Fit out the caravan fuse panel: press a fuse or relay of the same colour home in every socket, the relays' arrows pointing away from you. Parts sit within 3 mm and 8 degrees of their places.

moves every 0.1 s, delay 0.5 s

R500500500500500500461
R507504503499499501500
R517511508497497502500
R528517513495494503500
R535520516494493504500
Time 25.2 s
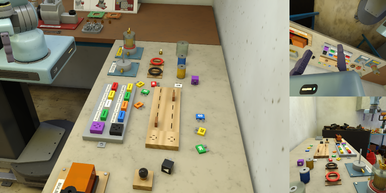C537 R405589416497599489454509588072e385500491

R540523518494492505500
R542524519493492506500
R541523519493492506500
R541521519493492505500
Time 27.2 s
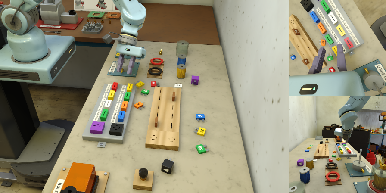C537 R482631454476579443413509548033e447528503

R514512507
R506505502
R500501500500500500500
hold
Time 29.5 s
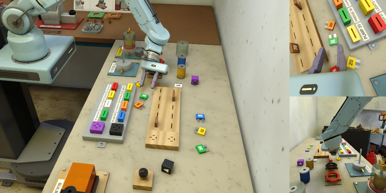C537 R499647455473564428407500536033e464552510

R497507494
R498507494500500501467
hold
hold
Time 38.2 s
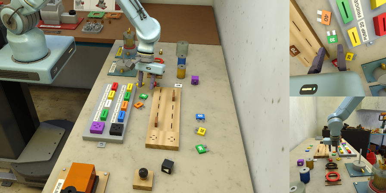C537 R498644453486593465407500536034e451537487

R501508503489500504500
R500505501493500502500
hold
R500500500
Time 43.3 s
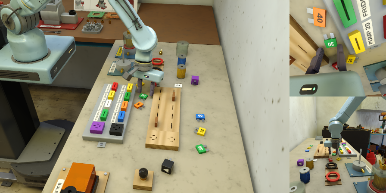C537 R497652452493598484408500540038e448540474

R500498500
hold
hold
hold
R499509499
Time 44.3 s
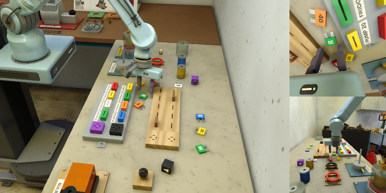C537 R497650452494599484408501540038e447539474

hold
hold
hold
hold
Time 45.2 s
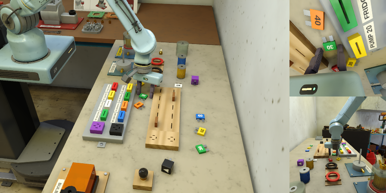C537 R497654452493598484409501541032e449542473

R499510499500500501515
hold
hold
hold
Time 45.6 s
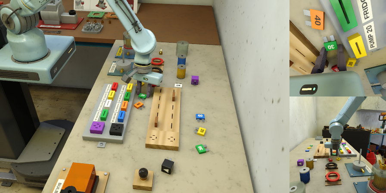C537 R497654452493598484409501541028e449542473

hold
hold
hold
hold
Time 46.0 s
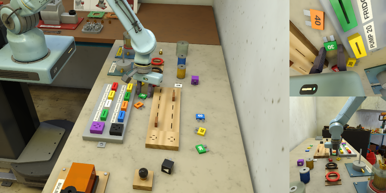C537 R497654452493598484409501541040e449542473

R499501500500499501500
R500493502
R501492501
R501495501
hold
R501499500
hold
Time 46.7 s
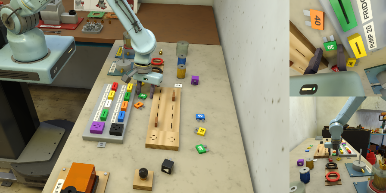C537 R496654452493598484408500540042e449541474

hold
R501485501496500502491
R502470503491500504500
R503467505486499505500
R502475504483499507500
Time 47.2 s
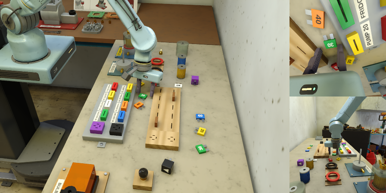C537 R496652452492598484408500540042e448540474

R502486504482500508500
R502496505482500508500
R502505505482500508500
R502511505483500508500
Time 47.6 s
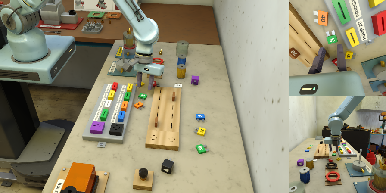C537 R497642453488595472408500540033e448535483

R502515504485500507500
R502516503488500505500
R501511502494499503500
R500504500498499501500
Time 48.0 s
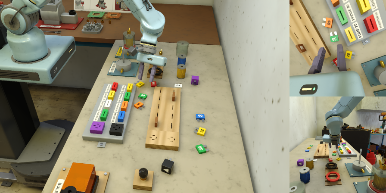C537 R498639455478583448408501540033e455539498

hold
hold
hold
R496509493
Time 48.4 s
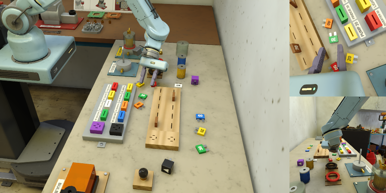C537 R498645456473571435408500539033e462548507

R492518485500501500500
R492520484500501501500
R494517489
R497509494
hold
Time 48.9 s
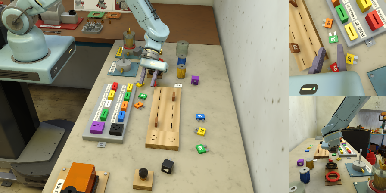C537 R498645456473571435408501539033e462548507

R500501499
R500501500500500500467
hold
hold
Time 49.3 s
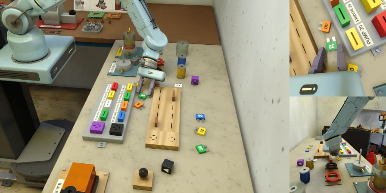C537 R495653450472571435408500540033e464553504

hold
hold
hold
hold
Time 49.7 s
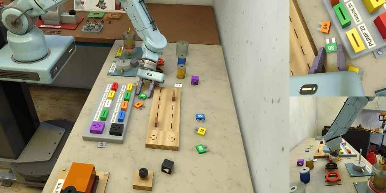C537 R495653450472571435408501539029e464553504

hold
R499487499501501498500
R498473499501502495500
R497468499502504490500
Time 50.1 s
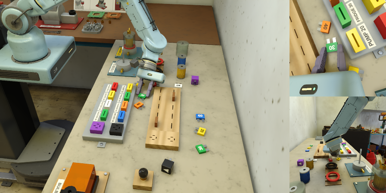C537 R495653450472571435408501540028e464553504

R497472499503505485500
R496475497503506483500
R495478497503507483500
R496484498504508483500
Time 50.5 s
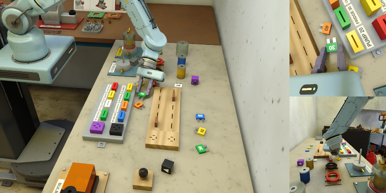C537 R495648450474572436409503541028e461547503

R496488498505508483500
R496492498505507484500
R496495498505507484500
R496497498506508484500
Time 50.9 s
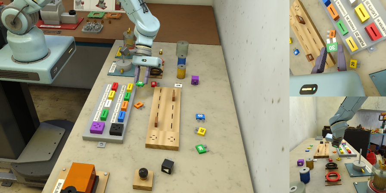C537 R493637449487580442416522549028e452534501

R497498497506508484500
R497499497506508484500
R497500498507508484500
R496501498508508484500
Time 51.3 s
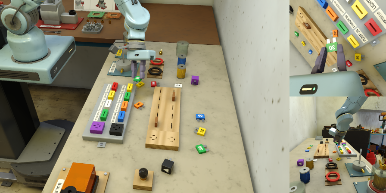C537 R492633448499585448428536559027e446528499

R496500498508508485500
R497500498508508485500
R497500497508508485500
R497500497509508485500
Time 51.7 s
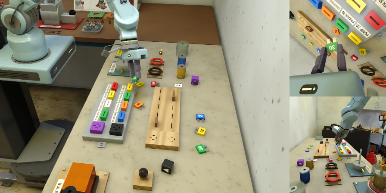C537 R490632447516589457448545573027e440523496

R496500497510508486500
R496501498510507486500
R497502498510507487500
R497503498511507487500
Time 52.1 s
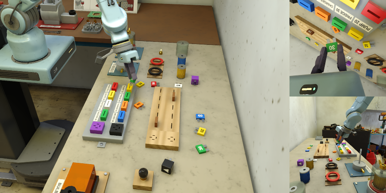C537 R489632446532588466468544584027e436521493

R496504497511507487500
R496505497512508486500
R496506498512507487500
R496507497513507487500
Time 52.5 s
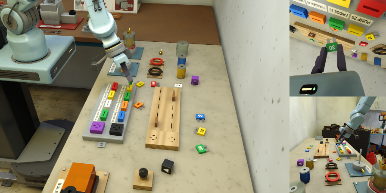C537 R488632445546585474487535593027e431519485

R496507497512506488500e493509474
R497507497511505490500
R498506499508504493500
R498503499504502496500
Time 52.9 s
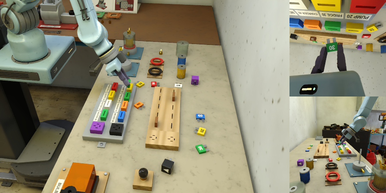C537 R486634444560578483503519598027e427521474

hold
hold
R501500500500500500500
hold
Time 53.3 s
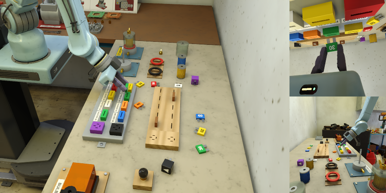C537 R485637443570571490513502599027e425524464

R500500500
hold
hold
R501501501501500500500
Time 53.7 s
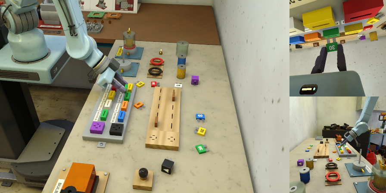C537 R485637443570570491513500599027e424525463

R501501501502500499500
R501501501
R501503501
R501507501
R500509500
R500506500
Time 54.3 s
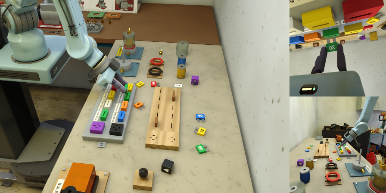C537 R485637443570570491513500599027e424525463

hold
hold
R501508500
R501513500
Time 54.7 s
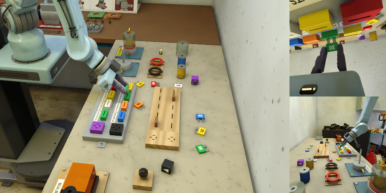C537 R485639443571570492513498599027e426527461

R502515500
R503518500
hold
R502513501
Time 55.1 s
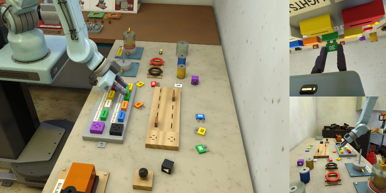C537 R485640443571570492513499599027e426528461

R501507501
R500500501
R500499501
hold
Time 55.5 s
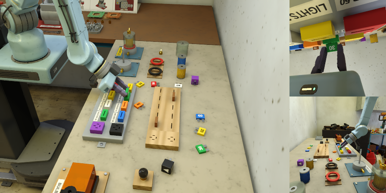C537 R485642443573568491513500599028e428529460

hold
R500499502501500500511
hold
R500499502
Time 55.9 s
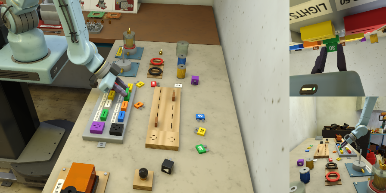C537 R485642443571570491513499599027e427528461

hold
hold
hold
hold
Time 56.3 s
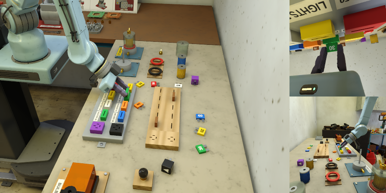C537 R485641443571570491513499599031e427528461

R502488505
R507478511500499501500
R517481522500497502500
R527492532500495503500
R532500539500494504500
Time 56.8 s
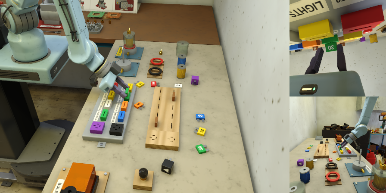C537 R485641443571570492513498599039e427528461

R532504540500494504500
R529514535500495503500
R526524531500495502500
R519527523500496502500
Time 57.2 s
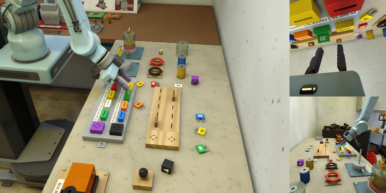C537 R490635450570571494510498599039e427523469

R513523515
R506513507
R501505502
R499500500
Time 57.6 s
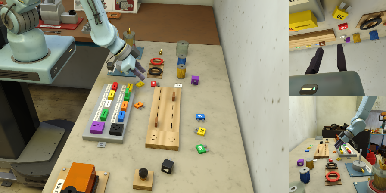C537 R503639467566575500502499600039e438528477

hold
hold
hold
R504506500500499501500
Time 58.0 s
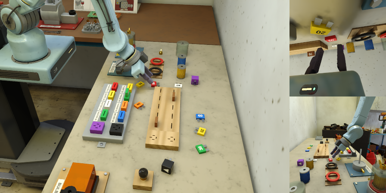C537 R508647472565576501499499600039e444532479

R507513501500498501500
R507515501
R506513500
R503508500
hold
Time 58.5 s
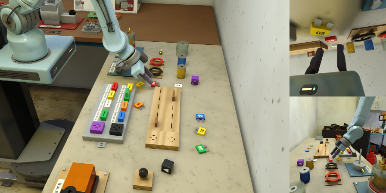C537 R508647473565576501499499600039e444533478

R500500500500500500461
hold
hold
hold
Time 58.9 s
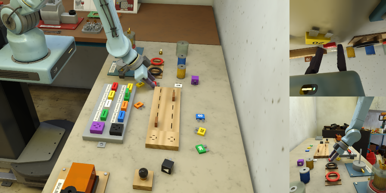C537 R510653473564576502497499600039e448538478

hold
hold
hold
hold
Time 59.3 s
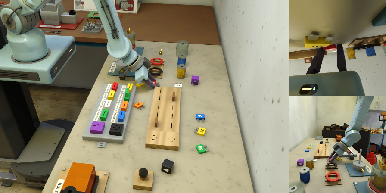C537 R510653473565576502497499600029e448538478

R498490500496496500500
R495480499493493499500
R492477498490490499500
R490480496488487499500
